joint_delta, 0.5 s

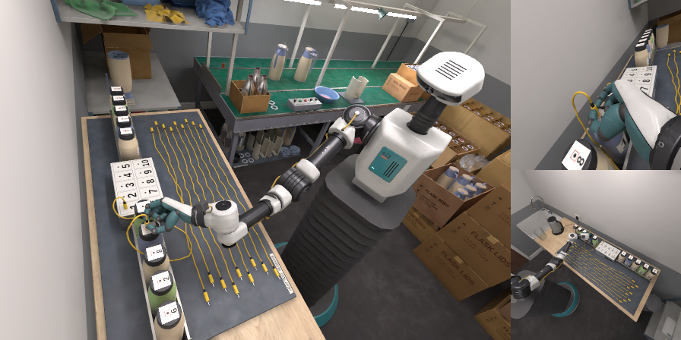R joints 53 1 40 -65 -53 139, 754 -361 211, 86 -18 -48, -14 -98 12, 0, tips 21 36 107, 19 56 108, 7 45 62, -10 43 55, -22 42 51. Torso joints 427. Base. Camera 925 40 870, -62 -39 -68, -68 70 21

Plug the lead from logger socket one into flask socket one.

R500499494491500489501t500524482i504479485m500500500r500500500l500500500 B500500500
